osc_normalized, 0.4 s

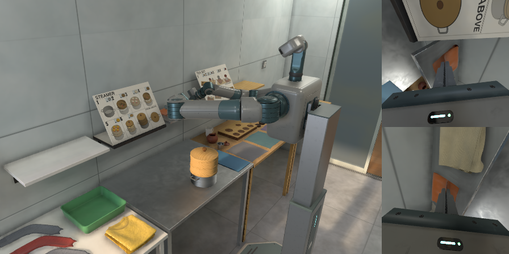R 857 -45 399, 73 25 -63, -65 -3 -76, 2. L 850 71 398, 72 -37 -59, 65 4 76, 2. Base. Camera -468 1455 1126, 58 -71 -40, -77 -64 1

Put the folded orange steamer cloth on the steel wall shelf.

[-0.020, 0.000, -0.026, 0.000, 0.000, 0.000, 0.99, -0.017, 0.001, -0.030, 0.000, 0.000, 0.000, 1.00, 0.000, 0.000, 0.000]
